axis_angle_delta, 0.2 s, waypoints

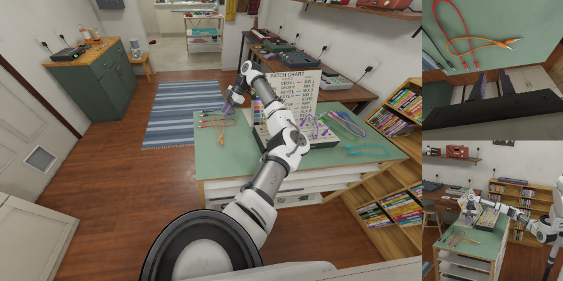R 823 -149 914, -6 45 -89, -99 -11 1, 30. Base. Camera 246 -9 1359, 66 -8 -75, -12 -99 0

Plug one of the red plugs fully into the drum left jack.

position: 3.0 3.0 -4.7; rotation: 0.85 0.01 -0.52 14.0
base: 0.0 0.0 0.0
